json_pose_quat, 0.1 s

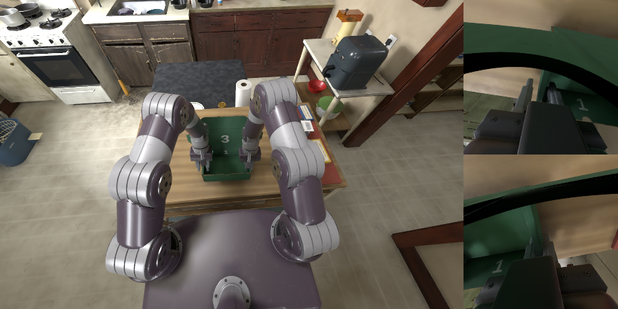R 410 -133 946, -13 -2 -99, -5 -100 3, 13. L 419 89 962, -20 6 -98, -7 -100 -5, 32. Base. Head -6 58. Camera 12 -7 1713, 53 -5 -85, -10 -99 0
{"right": {"position": [0.410, -0.133, 0.946], "rotation": [0.011, 0.998, -0.028, -0.064], "gripper": 0.013}, "left": {"position": [0.419, 0.089, 0.962], "rotation": [0.026, -0.994, 0.030, 0.103], "gripper": 0.032}, "base": [0.000, 0.000, 0.000], "head": [-0.103, 1.011]}

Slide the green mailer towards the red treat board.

{"right": {"position": [0.409, -0.133, 0.946], "rotation": [0.016, 0.997, -0.027, -0.064], "gripper": 0.000}, "left": {"position": [0.418, 0.089, 0.963], "rotation": [0.024, -0.994, 0.028, 0.106]}}
